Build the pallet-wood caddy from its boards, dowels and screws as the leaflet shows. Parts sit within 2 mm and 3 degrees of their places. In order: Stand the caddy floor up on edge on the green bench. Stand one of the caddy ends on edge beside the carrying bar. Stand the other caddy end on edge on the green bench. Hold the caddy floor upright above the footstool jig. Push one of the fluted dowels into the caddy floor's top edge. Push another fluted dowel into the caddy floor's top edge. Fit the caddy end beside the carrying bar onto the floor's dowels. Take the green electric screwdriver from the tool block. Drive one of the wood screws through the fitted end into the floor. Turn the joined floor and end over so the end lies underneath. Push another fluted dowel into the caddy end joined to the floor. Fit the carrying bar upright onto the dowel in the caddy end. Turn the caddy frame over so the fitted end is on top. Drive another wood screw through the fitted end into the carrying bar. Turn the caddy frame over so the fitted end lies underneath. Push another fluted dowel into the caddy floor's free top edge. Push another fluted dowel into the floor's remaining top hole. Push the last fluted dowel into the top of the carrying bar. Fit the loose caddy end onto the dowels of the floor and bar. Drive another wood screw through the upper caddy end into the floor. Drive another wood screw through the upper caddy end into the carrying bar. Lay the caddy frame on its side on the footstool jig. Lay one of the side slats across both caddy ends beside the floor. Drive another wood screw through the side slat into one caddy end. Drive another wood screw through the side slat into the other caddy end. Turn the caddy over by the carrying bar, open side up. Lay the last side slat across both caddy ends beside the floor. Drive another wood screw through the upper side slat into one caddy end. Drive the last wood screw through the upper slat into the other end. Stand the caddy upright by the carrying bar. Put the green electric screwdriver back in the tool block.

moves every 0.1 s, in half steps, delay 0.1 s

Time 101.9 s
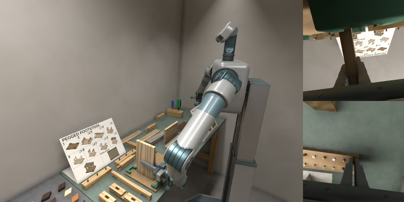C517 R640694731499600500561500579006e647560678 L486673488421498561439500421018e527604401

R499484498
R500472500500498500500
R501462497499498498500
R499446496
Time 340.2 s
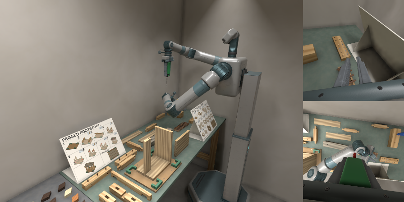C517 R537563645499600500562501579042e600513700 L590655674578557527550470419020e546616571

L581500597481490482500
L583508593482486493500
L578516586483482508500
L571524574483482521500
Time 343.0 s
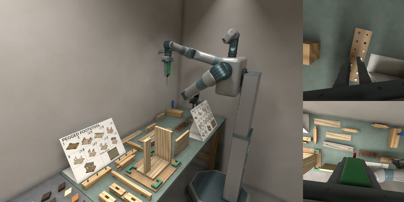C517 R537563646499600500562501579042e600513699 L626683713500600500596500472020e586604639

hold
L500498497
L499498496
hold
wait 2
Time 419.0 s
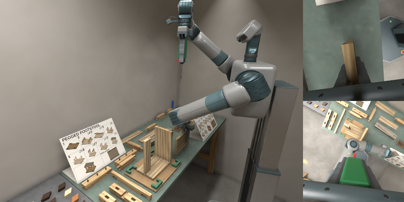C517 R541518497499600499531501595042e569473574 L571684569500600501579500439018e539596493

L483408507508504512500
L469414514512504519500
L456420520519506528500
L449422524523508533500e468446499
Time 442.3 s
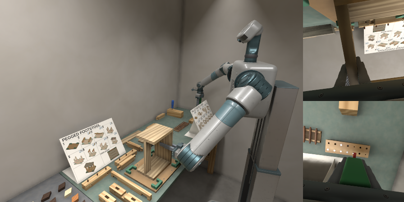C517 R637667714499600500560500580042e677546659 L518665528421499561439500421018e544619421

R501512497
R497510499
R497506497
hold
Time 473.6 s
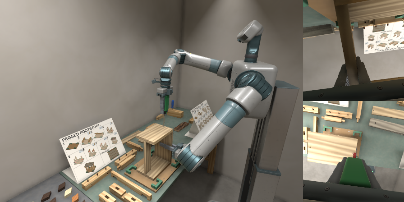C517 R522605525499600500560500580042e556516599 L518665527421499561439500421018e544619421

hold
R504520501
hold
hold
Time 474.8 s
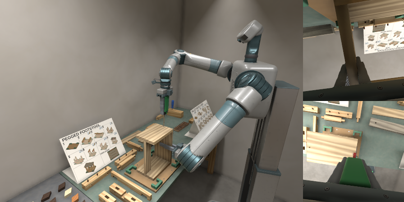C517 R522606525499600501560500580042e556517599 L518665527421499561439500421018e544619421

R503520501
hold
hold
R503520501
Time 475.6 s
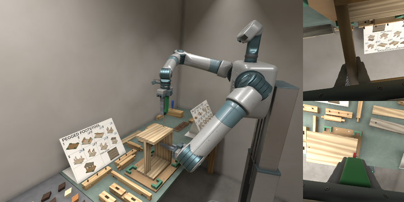C517 R522607525499600500560500580042e555517599 L518665527421499561439500421018e544619421

hold
R503520501
hold
hold
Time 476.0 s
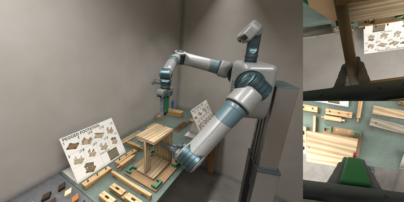C517 R522607525499600501560500580042e555518599 L518665527421499561439500421018e544619421

hold
hold
hold
R503520501
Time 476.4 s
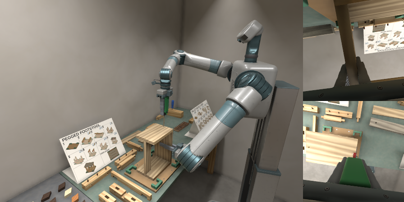C517 R522607525499600500560500580042e555518599 L518665527421499561439500421018e544619421

hold
hold
hold
hold
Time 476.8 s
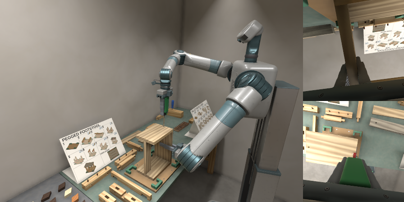C517 R522607525499600500560500580042e555518599 L518665527421499561439500421018e544619421

R503520501
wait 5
R503516501
R504510501
R504500501
R505486503498506501500
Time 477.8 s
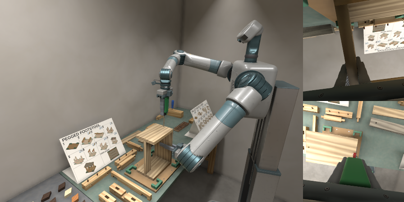C517 R522607525499600501560500580042e555518599 L518665527421500561439500421018e544619421

R505468503
R509452508
R517450522500502500500
R528464544
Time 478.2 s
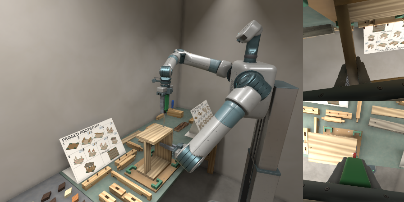C517 R522601526499600500562501579042e557515602 L518665527421500561439500421018e544619421

R538486568
R548506587e548500579
R557520600e555510588
R560526603e562514590
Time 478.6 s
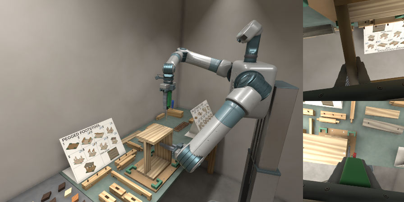C517 R529601540499600500562501578042e565514615 L518665527421500561439500421018e544619421

R561526602e566520588
R561526600e568524583
R559526601e574522582
R559526601e580522580
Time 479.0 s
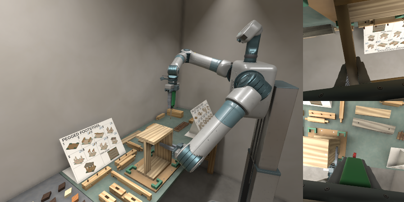C517 R538606555499600499562501578042e574516627 L518665527421500561439500421018e544619421

R559526601e585524576
R558526599e587528571
R558526599e592526567
R558526599e598528564
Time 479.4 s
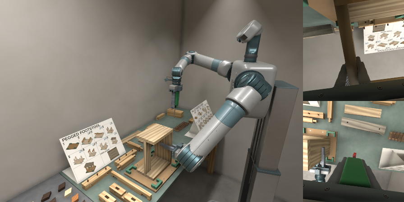C517 R549612575499600499562501578042e594521644 L518665527421500561439500421018e544619421

R559524601e602526558
R559526601e607526554
R559524601
R558526599
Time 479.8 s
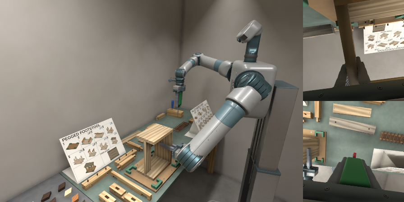C517 R558616591499600499562501578042e608525653 L518665527421500561439500421018e544619421

R558526599
R558526599502500499500
R558524599
R558524599e608526516
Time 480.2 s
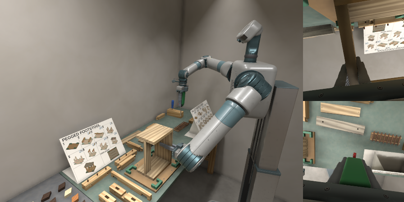C517 R568622611499600499562501578042e634532661 L518665528421500561439500421018e544619421

R558524599e606524511
R558524599
R558524597
R558524597
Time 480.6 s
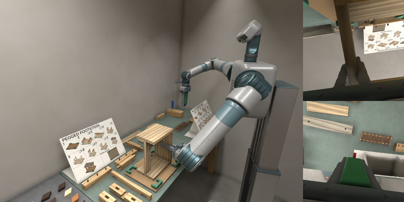C517 R577626626499600499562501578042e649536663 L518665528421500561439500421018e544619421

R558524597
R558526599
R558526599
R556524600
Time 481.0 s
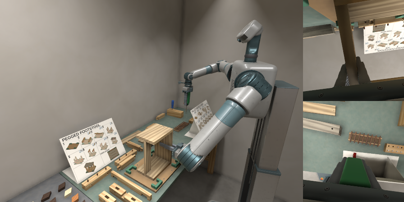C517 R587631644500600499562501578042e666541662 L518665528421500561439500421018e544619421

R556524600
R558524599
R558524597
R558524597
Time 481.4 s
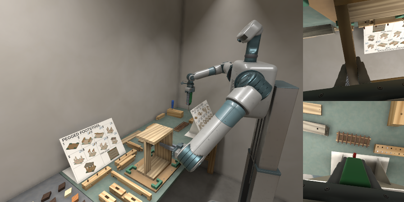C517 R596636662500600499562501578042e677544659 L518665528421500561439500421018e544619421

R558524599e530512488
R558524599e522512491
R556522600e515510495
R556522600e507506496
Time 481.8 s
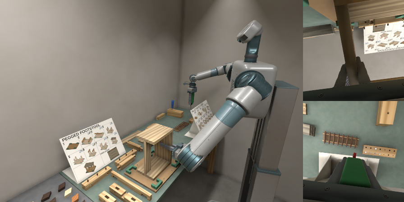C517 R607642682499600499562501578042e684546657 L518665528421500561439500421018e544619421

R558524597e499498503
R557524595
R555528590
R547530582
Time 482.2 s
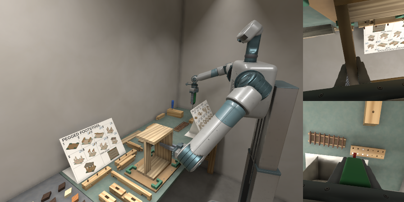C517 R616646697500600499562501578042e684546657 L518665528421500561439500421018e544619421

R533538559
R522544535
R511540513
R505530503
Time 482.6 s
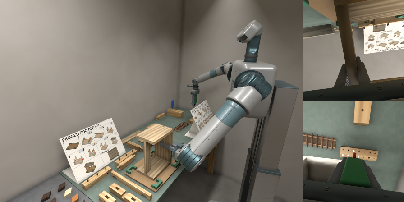C517 R621655707500600499562501578042e678545659 L518665528421500561439500421018e544619421

R501516497
hold
hold
hold
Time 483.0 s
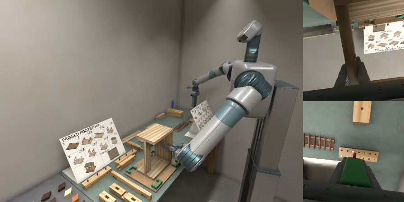C517 R621658707500600500562501578042e677546660 L518665528421500561439500421018e544619421

R503494497502500499500
hold
hold
R501500496
R499508496
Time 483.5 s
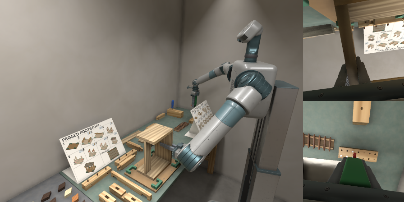C517 R622658707500600500562500578042e677546659 L518665528421500561439500421018e544619421

R499522496500498500500
R500530494
R500534494503496501500
R500532494
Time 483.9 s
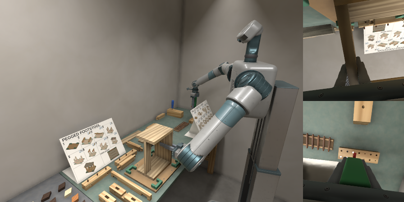C517 R621663707500600500561500579042e673546660 L518665528421500561439500421018e544619421

R501526496
R501518496
R499514498
R501510497
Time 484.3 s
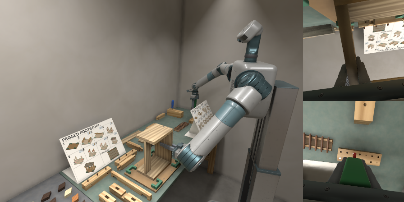C517 R621668707499600501561500580042e670547661 L518665528421499561439500421018e544619421

R499506498e485510500
R499504498e490510501
R499504496
R500502494
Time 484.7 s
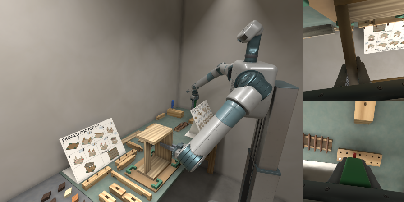C517 R621669707500600501561499580042e669548661 L518665528421499561439500421018e544619421

R502500493
R507500496
R506500498
R505500503
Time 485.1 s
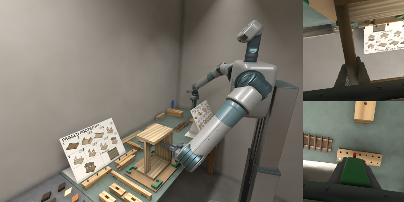C517 R621669707499600501561499580042e670547661 L518665528421499561439500421018e544619421

R501500502
R498500501
hold
R501496496
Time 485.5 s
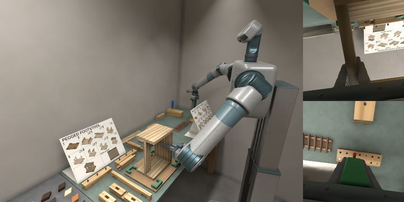C517 R621669707500600501561500580042e669548661 L518665528421500561439500421018e544619421

R503492495
R503486497
R501480496
R501474497
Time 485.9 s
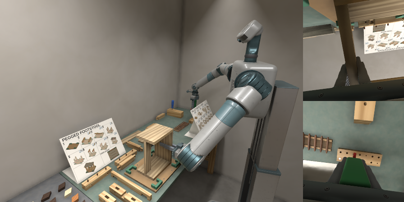C517 R621668707499600501561499580042e670547661 L518665528421500561439500421018e544619421

R501474497
R501474497
R501476496
R501476496
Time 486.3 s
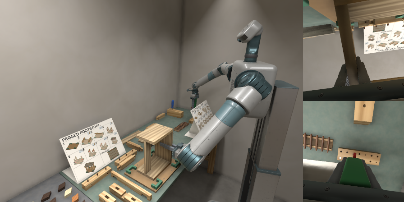C517 R621664707499600501561499580042e673546660 L518665528421499561439500421018e544619421

R501474497
R501468497
R501462497
R503458497
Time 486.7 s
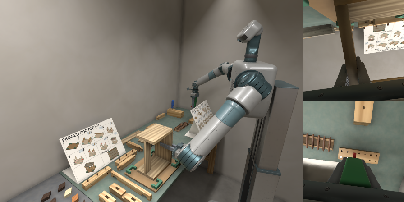C517 R621660707500600501561499580042e676545660 L518665528421499561439500421018e544619421

R501462497
R503470497
hold
hold
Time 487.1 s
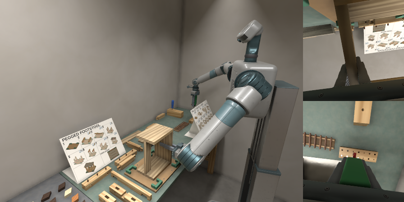C517 R621655707499600501561499580042e678545659 L518665528421499561439500421018e544619421

hold
R501494497
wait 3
R500494494
hold
R500494494
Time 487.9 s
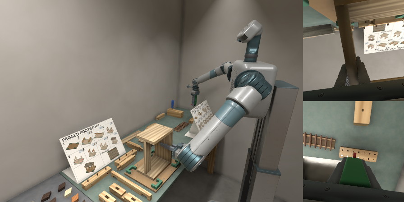C517 R621655707499600501561499580042e679545659 L518665528421499561439500421018e544619421

hold
hold
hold
R487492492
R469488487
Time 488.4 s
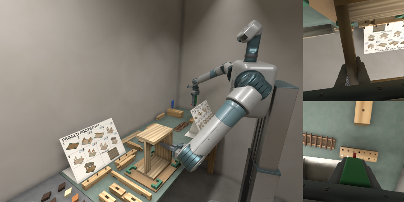C517 R621655706499600501561499580042e679545659 L518665528421499561439500421018e544619421

R436484476
R410480466501500502500
R391474454
R385472448499500504500
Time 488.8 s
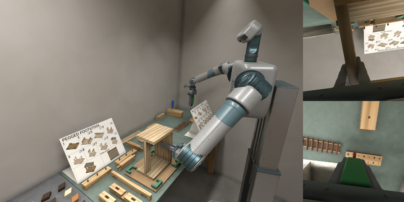C517 R607653701499600501561500580042e672545661 L518665528421499561439500421018e544619421

R384470444
R385468442499500504500e432496511
R386466437e425494509
R387464433501500504500e425488509
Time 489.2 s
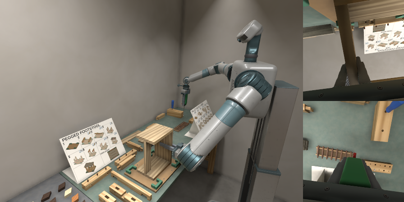C517 R586648692497600501561501579042e661545662 L518665528421499561439500421018e544619421

R389464428e420492504
R391462425499500504500
R394460422
R396462422
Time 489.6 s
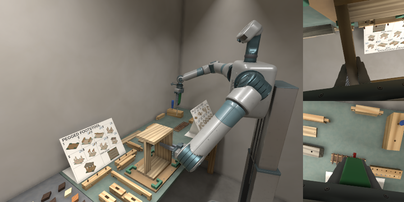C517 R567642680495600501561502579042e648543663 L518665528421499561439500421018e544619421

R400460420501500502500
R403460419501500502500e416486493
R409460417501502504500e421486489
R412460419e418482486
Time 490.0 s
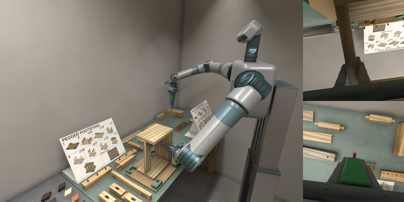C517 R552637668494600501561502579042e638542662 L518665528421499561439500421018e544619421

R415460418
R417458417
R419458414501500502500
R420456412
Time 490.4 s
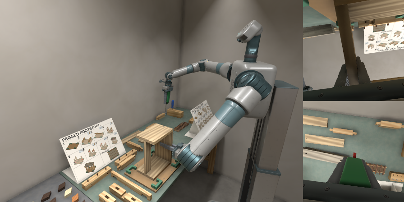C517 R535630652493600502561503579042e621539659 L518665528421499561439500421018e544619421

R424456411e418482471
R425456408501502502500e416478468
R428456405e415478464
R429456401e416476459
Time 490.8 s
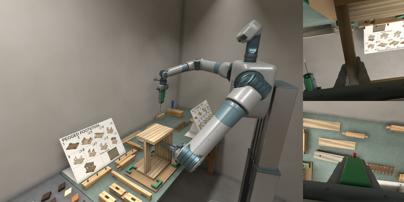C517 R521623637493600502562503578042e607535653 L518665528421499561439500421018e544619421

R428454397501500502500
R428452393
R431452387
R435450386e414480441
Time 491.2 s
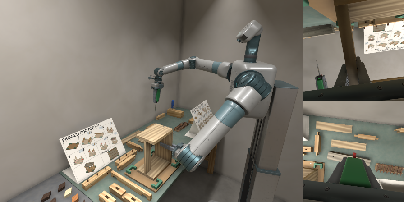C517 R508616619492600503562503578042e593531645 L518665528421499561439500421018e544619421

R441452384e417474436
R444452381e420474433
R448454380e421480428
R451454377e424480425
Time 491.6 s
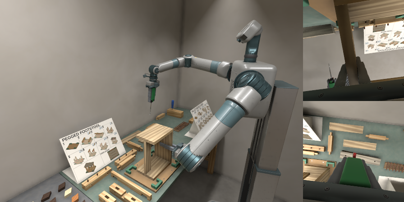C517 R499609601492600503562503578042e582528637 L518665528421499561439500421018e544619421

R457456377498502501500e425482421
R460456374e427478416
R464458373e433478414
R468458372500500500500
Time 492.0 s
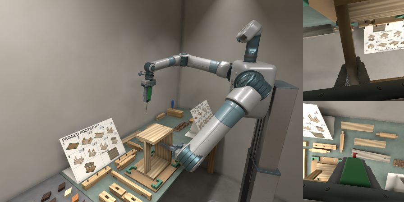C517 R491602580492600502563503578042e570524624 L518665528421499561439500421018e544619421

R474460370499498498500
R478460371
R482462369e449486405
R486464368497500499500e452484400
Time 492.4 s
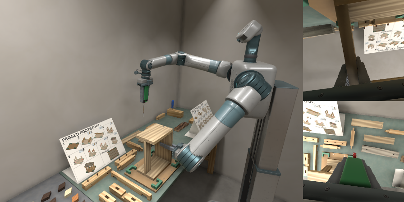C517 R486595555493600502562502578042e558520605 L518665528421499561439500421018e544619421

R492466366
R496468367497498497500
R502468365
R506470366499498496500e467494389
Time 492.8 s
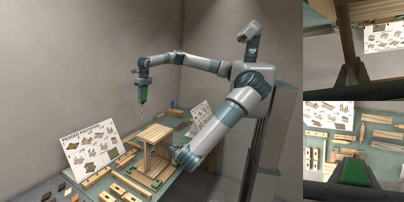C517 R484591534495600501562502578042e552518592 L518665528421499561439500421018e544619421

R511472367499498498500e473490389
R515472367499498498500e477492388
R519476368497498499500e483494392
R525478373497498497500e488496395
